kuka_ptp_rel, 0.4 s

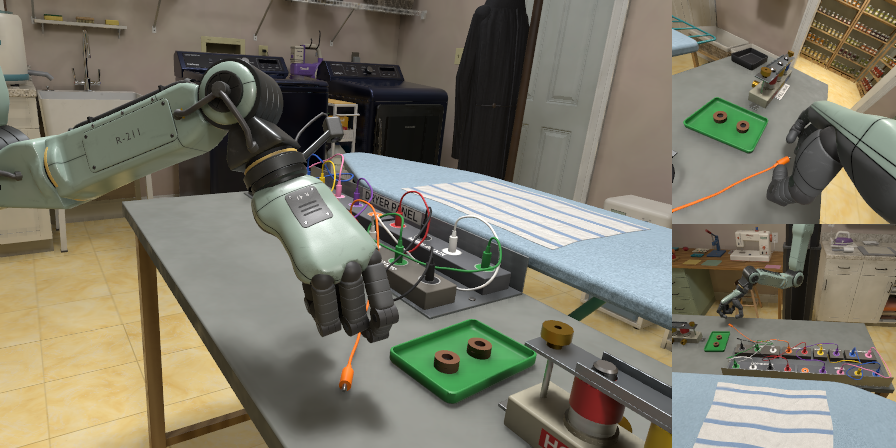R joints 41 4 111 -17 -81 50, 455 -371 61, 25 4 -97, 3 -100 -4, 26, tips 22 25 129, 22 88 130, 8 52 90, -13 48 80. Torso joints 684. Base. Camera 183 -773 329, 50 81 -31, 86 -50 6

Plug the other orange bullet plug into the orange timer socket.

PTP_REL {A1 -7.81, A2 2.13, A3 -4.38, A4 -15.44, A5 -10.48, A6 33.79}
GRIP(25.7)
